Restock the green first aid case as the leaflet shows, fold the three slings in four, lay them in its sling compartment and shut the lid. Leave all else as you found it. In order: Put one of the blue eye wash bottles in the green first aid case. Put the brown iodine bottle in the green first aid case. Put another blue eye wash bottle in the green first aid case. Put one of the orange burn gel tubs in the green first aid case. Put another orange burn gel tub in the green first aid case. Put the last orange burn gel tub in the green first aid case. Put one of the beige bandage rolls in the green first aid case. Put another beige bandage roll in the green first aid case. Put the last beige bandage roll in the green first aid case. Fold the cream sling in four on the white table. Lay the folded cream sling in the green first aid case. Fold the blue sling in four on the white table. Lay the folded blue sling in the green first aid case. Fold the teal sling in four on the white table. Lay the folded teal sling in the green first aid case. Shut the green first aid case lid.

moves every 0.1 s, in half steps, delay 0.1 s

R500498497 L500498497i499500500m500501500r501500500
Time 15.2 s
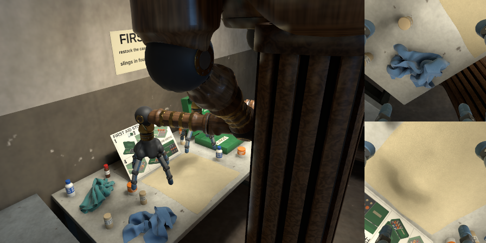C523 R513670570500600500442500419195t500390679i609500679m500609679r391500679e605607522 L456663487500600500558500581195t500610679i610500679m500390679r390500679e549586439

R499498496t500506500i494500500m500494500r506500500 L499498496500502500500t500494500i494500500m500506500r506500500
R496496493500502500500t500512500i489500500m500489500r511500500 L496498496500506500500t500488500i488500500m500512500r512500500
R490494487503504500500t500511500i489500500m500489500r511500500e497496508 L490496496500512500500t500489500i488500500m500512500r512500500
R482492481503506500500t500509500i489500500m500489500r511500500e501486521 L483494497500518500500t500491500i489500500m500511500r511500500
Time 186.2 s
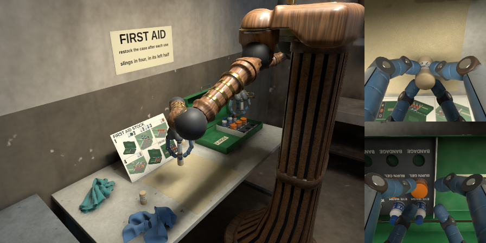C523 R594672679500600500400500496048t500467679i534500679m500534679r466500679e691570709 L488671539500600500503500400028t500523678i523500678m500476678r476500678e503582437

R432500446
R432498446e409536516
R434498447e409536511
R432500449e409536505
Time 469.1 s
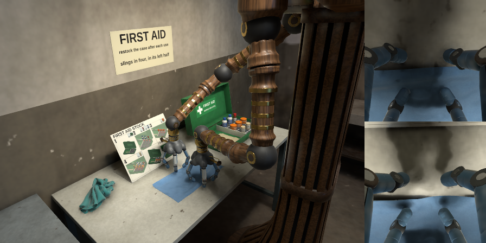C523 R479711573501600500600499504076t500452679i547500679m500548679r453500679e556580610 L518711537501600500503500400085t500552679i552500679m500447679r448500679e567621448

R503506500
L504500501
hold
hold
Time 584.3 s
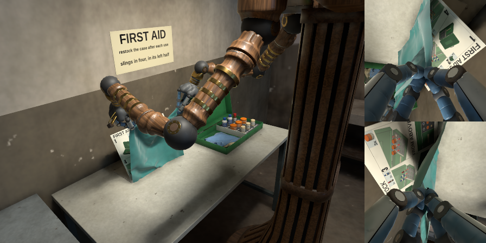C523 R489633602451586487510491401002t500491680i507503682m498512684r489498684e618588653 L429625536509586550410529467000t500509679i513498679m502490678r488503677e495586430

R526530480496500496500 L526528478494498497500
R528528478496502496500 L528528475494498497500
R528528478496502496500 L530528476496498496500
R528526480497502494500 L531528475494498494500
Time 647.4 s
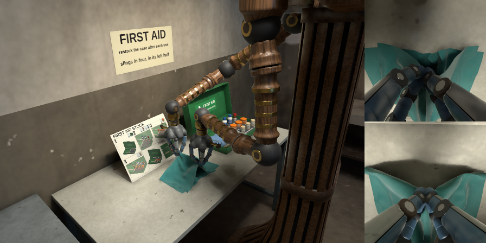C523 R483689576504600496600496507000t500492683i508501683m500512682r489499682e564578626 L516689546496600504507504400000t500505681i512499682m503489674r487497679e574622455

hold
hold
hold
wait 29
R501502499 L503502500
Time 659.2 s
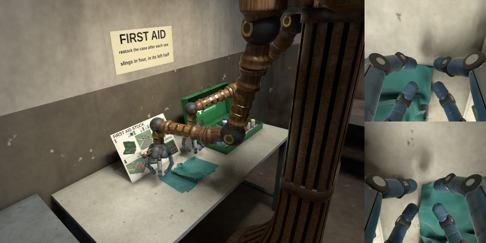C523 R510701605505600505508504400044t500468679i532500679m500532679r467500679e601599633 L457701546496600496400496491044t500532679i532500679m500468679r468500679e550621495

R506502503 L493500501
R503500500500502500500 L497500500501502501500
hold
hold
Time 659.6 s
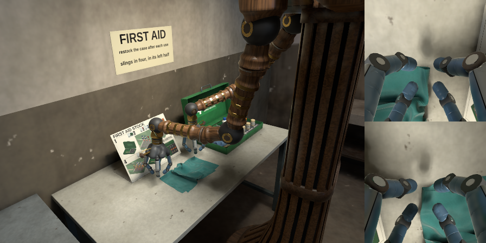C523 R510702606505600505504504400044t500468679i532500679m500532679r467500679e602600633 L456702547496600496400495496044t500532679i532500679m500468679r468500679e549621497

L504498499500500500500
hold
R503502497 L503502500
R503508497 L503508500e500496514
R501514496 L503514500
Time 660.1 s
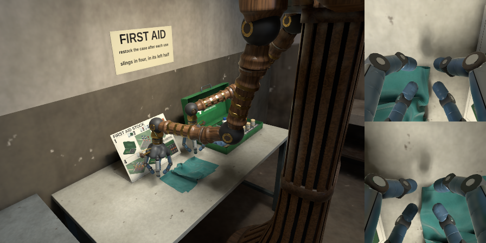C523 R510702605505600505504504400044t500468679i532500679m500532679r467500679e601600633 L456702547496600496400495496044t500532679i532500679m500468679r468500679e549621497

R500520494 L506520503
R500526492 L506526500
R500528492501500501500 L506528500
R501526493 L506526500
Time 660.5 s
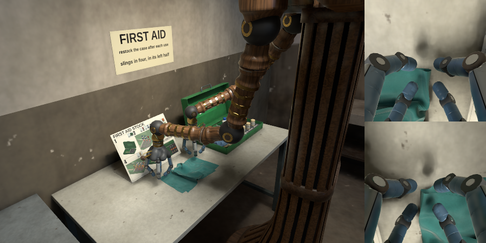C523 R510706605505600505504504400044t500468679i532500679m500532679r467500679e600601630 L456706547496600495400496496044t500532679i532500679m500468679r468500679e549621498

R503522492 L507520501
R503514494 L506514500
R500508497 L504508499
hold
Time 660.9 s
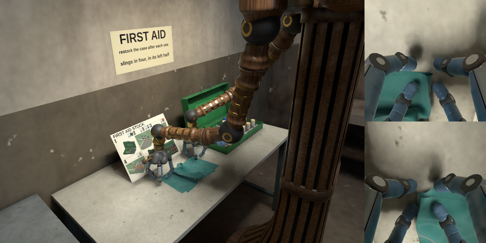C523 R510712603505600505504505400044t500468679i532500679m500532679r467500679e599602628 L457712548496600495400495496044t500532679i532500679m500468679r468500679e549620498

hold
hold
L501500499
R503500500 L501502499
R503502500
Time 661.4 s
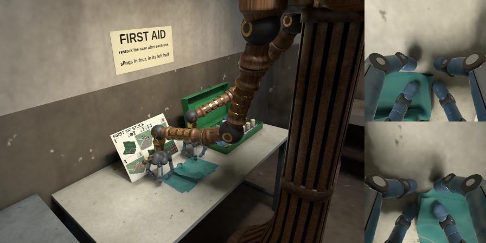C523 R510712603505600505504505400044t500468679i532500679m500532679r467500679e599602627 L458713548496600496400495496044t500532679i532500679m500468679r468500679e549621498

L501500499
R501500499 L501502499
R501502499
L501500499
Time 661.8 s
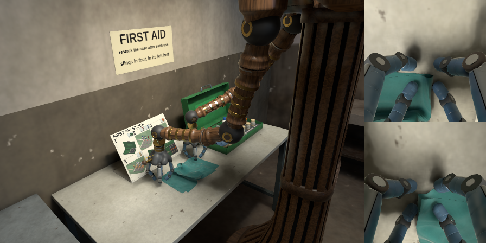C523 R510713603505600505504505400044t500468679i532500679m500532679r467500679e599602627 L457713547496600496400495496044t500532679i532500679m500468679r468500679e549620498

L501502499
R503500500
R503502500 Lm500499500
R501502499
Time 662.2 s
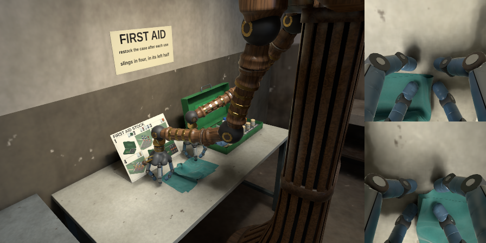C523 R510714603505600505504505400044t500468679i532500679m500532679r467500679e599602627 L457714548496600496400495496044t500532679i532500679m500469679r468500679e548620498

hold
Rm500501501 Lm500498501
hold
Rm500502501
L501502499m501498501
R503502500
R503504500 L501502499
Rm499503501 Lm500497502
L501504499
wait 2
Rm499503502
Rt500503500i499500500m499501501r502500500 Lt500498500i498500500m500499501r502500500
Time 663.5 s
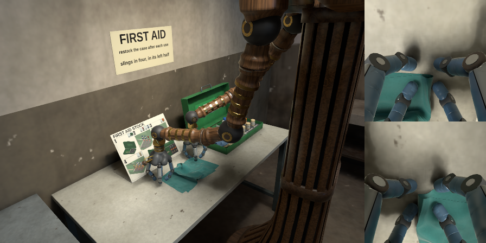C523 R510714603504600505504505400044t500468679i532500679m500532678r468500679e599602627 L457714548496600496400496496044t500532679i532500679m500469678r468500679e548620499

R501504499t500505500i496500500m500497501r505500500 Lt500495500i495500500m500503501r505500500
R500504497t500505500m500496501 L503504500m500504501r505500500
R500504497t500505500i496500500r505500500 L504504501t500495500i495500500r505500500
R500504497t500505500i496500500m499496501r505500500 L504504501t500495500i495500500m499504501r505500500
R500504497t500505500i496500500m499496501r505500500 L506502500i495500500m499504501r505500500
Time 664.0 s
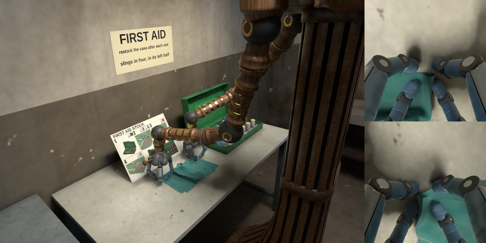C523 R510714603505600505504504400035t500473679i529500679m501528678r472500679e598602627 L458714548496600496400496496035t500528679i528500679m501473678r472500679e548620499

R500504497t500505500i495500500m499496501r505500500 L506502500t500495500i495500500m499504501r505500500
R499504499t500505500i495500500m499496501r505500500 L504504501t500495500i495500500m499504500r506500500
R499504499t500505500i495500500m499496501r505501500 L504504501t500495500i495500500m499504500r506499500
R500504497t500505500i495500500m498496501r505501500 L504504501t500495500i494500500m498504501r506499500
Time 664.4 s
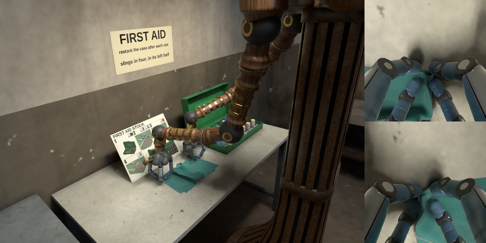C523 R509714602505600505504504400021t500480679i524500679m502521678r478499679e597602626 L458714549496600496400496496022t500521679i522500679m502479678r478501679e549620499

R500504494t500506500i495500500m498496500r505501500 L506504500t500495500i494500499m498504500r506499499
Rt500506500i495500500m498495500r506501500 L507504501t500495500i494500499m498505500r506499499
R500504494t500506500i495500500m499495500r506502500 Lt500495500i494500500m498505500r507498499
Rt500506500i495500500r506502500 L506504500t500495499m499504500
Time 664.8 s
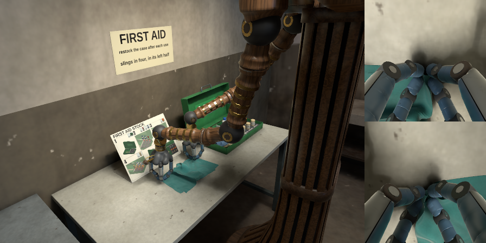C523 R508714602504600505504505400009t500487679i518500679m501515679r482498679e597602626 L459714550495600496400495496012t500516679i515500679m501484679r483502679e549620499

R501506496t500506499i494500499m499496500r506502499 L507506501t500494499i495500500m498505500r507498499
R500506494t500507499i493500499m499495500r507502499 Lt500494499i493500499m498506500r502498499
R500506494t500503498i492500498m498499499r503502499 L507506501t500499499i492499500m498501500
R500506494t500512494i485500492m498488493r514502493 Li491499500
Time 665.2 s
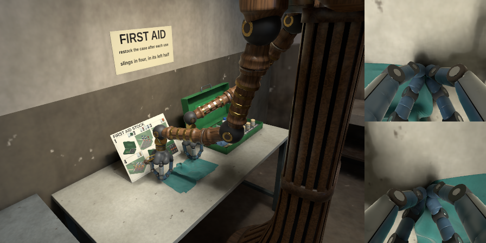C523 R508714601505600505504505400003t500490681i516500681m502513679r486498680e596602625 L459714550495600496400495495006t500513680i513501681m502487679r486502680e549620499

Rt500521487i472500482m498475484r527502483 Lt500491495i485498491m499513493r516498492
Rt500528482i463500473m498464475r536502474 Lt500480490i474498480m499526484r528499484
R503504497m498465475 L504506501t500474483i464499469m499534475r536499475
Rr535501474 Li465500472
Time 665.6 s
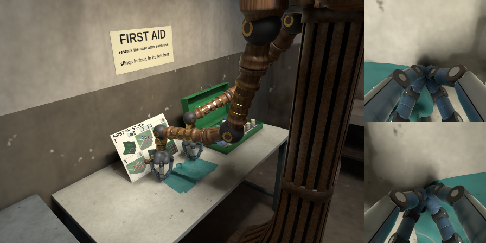C523 R507714601505600505504505400000t500492680i514500680m503511679r488499680e595602625 L460714550495600495400495496000t500510679i510500681m502490678r489501679e549620499

L504504499r532499476
Lt500478485
Lt500477485
hold
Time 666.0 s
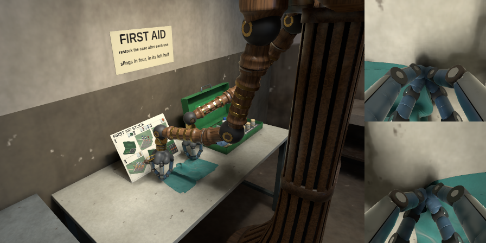C523 R507714600505600505504505400000t500492680i514500680m503510679r488499679e595602625 L460714550495600496400495496000t500509679i510501680m502491678r490501678e549621498

hold
R504498499 L503500497
R506494500 L501494496
R507484501499500501500 L500482494501500499500
R510470501497500503500 L499470490
R514462503 L499462487501502499500
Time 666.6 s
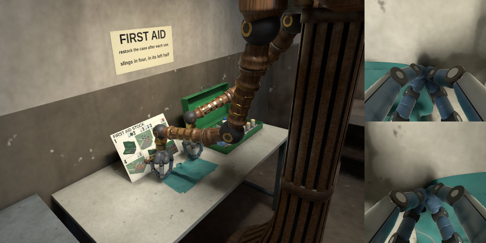C523 R508712601504600505504505400000t500492680i514500680m504510678r488499679e597602626 L460712550496600496400496496000t500509679i510501680m502491678r490501679e550621498

R514458503497500503500 L499458487503502497500
R513456504 L497458486503500497500
R514458503497500500500 L496458484501500496500
R516458502496500501500 L497458483501500496500
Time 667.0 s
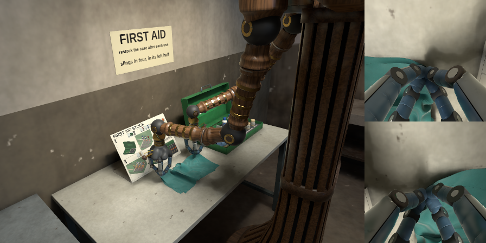C523 R510703601502600503504503400000t500492680i514500680m504510678r488499679e604602631 L459703547497600498400497496000t500509679i510501680m502491678r490501679e550621495

R516458499 L500458483503500497500
R518460496497500500500 L504458479
R521460490497500500500 L509460475503500497500
R523460489497502503500 L510460473
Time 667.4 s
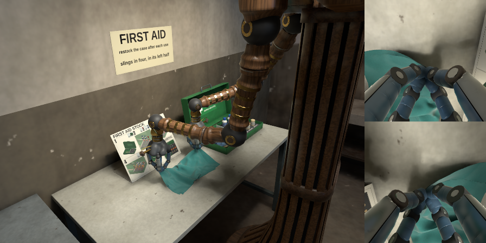C523 R513695601501600501504501400000t500492680i514500680m504510678r488499679e610602634 L459695544499600499400499496000t500509679i510501680m502491678r490501679e551622492

R523460489 L510460476501500496500
R521460490497500500500 L510460476
R521460490497498500500 L509462475500500497500
R521462487497498503500 L509460475503500497500
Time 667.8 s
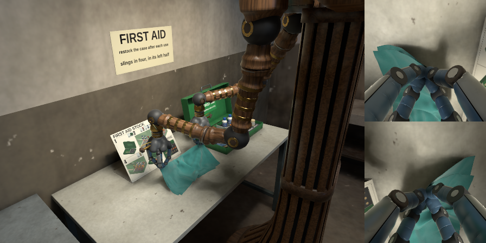C523 R518685599499600499503499400000t500492680i514500680m504510678r488499679e616602637 L461685538501600501400501496000t500509679i510501680m502491678r490501679e553623488

R523460489 L509460475503500497500
R523460489497500500500 L512460472
R523462486497500500500 L514462472501500496500
R526464480497500500500 L517464472
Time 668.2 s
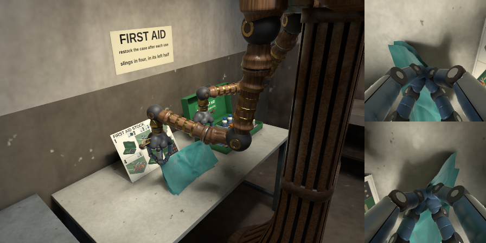C523 R523676597497600497504497400000t500492680i514500680m504510678r488499679e621601639 L463676532502600503400502497000t500509679i510501680m502491678r490501679e554623485

R528468478 L520468469
R530470473 L524470465501500499500
R533470471499500501500 L526472463
R534472469 L527472462
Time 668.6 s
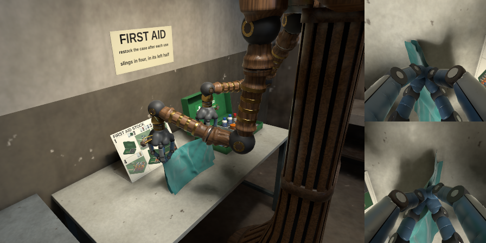C523 R529669592496600496504496400000t500492680i514500680m504510678r488499679e625601640 L467669526503600504400503497000t500509679i510501680m502491678r490501679e557624480

R531474469 L527474465500500497500
R523482478 L520482475
R513490487 L510492487
R507496493 L507496493
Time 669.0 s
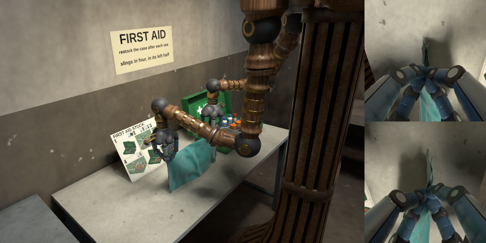C523 R535663586495600495504496400000t500492680i514500680m504510678r488500679e629602640 L473663519504600504400504497000t500509679i510501680m502491678r490501679e560624474

R507496493 L507494493
R510494493 L509494492
R510494493 L514498492501498499500e500500483
R510494493 L517498492e496500473
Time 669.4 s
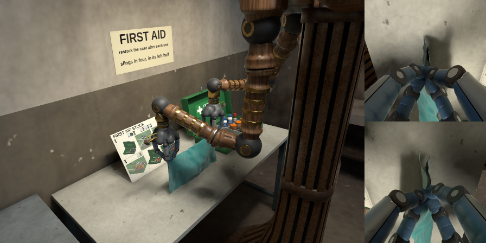C523 R536662585496600495504495400000t500492680i514500680m504510678r488500679e630602640 L474662517505600504400505497000t500509679i510501680m502491678r490501679e561624473

R509494492 L513496490e493498470
R507494493 L506494489e487496473
R509494492 L500490492e483496472
R519492482 L510488482e489494455
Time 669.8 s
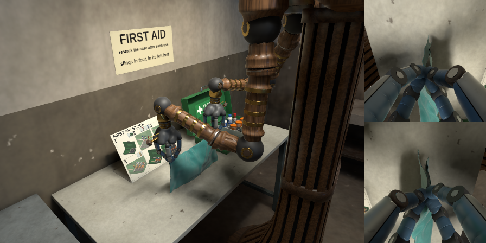C523 R538661584496600495504495400000t500492680i514500680m504510678r488500679e630602640 L476662515505600505400505496000t500509679i510501680m502491678r489501679e560624465

R531488469 L527486468
R541488462 L538488459
R544492462 L541492459
R541496462 L541496459
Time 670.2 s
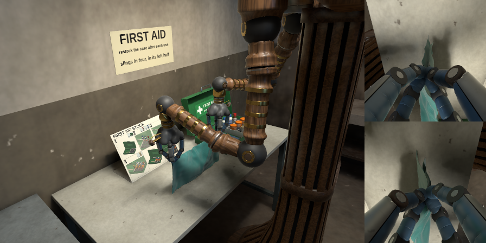C523 R544659578495600495504495400000t500492680i514500680m504510678r488500679e633602639 L481659510505600505400505496000t500509679i510501680m502491678r489501679e560622451

R540496463499500499500 L540496461
R536496468 L537496466e515480438
R531496472 L533496471e512480444
R524498479 L524498479e510488465
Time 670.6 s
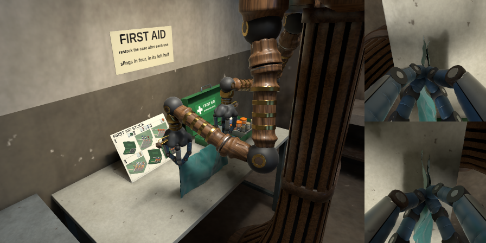C523 R553658570495600495504495400000t500492680i514500680m504510678r488500679e635603639 L489658501504600505400505496000t500509679i510501680m502491678r489501679e565617436

R517498486 L514498486e509494483
L509498494e504498496
Le501500501
R501500499
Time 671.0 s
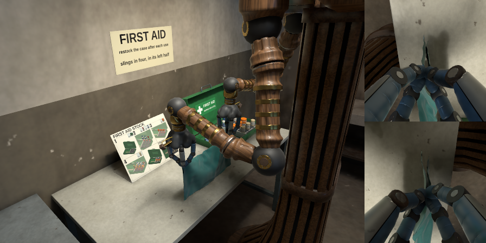C523 R556658567496600495504495400000t500492680i514500680m504510678r488500679e636603639 L493658498505600505400505496000t500509679i510501680m502491678r489501679e567615431

hold
L503498497
hold
hold
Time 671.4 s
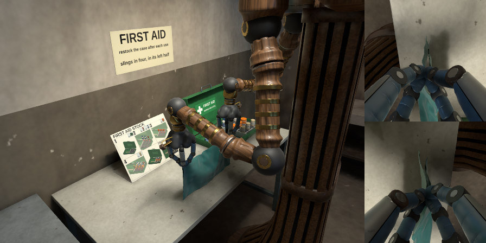C523 R556658567496600495504495400000t500493680i513499680m504510678r488500679e636603638 L493658498505600505400505496000t500509679i510501680m502491678r489501679e567615431

L504498499
hold
hold
L501500499
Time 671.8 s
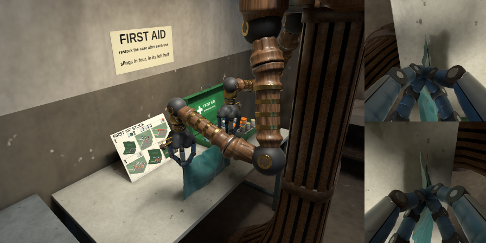C523 R556658567496600495504495400000t500493680i513499680m504510678r489500679e636603638 L493658498505600505400505496000t500509679i510501680m502491678r489501679e567615430

hold
hold
hold
hold
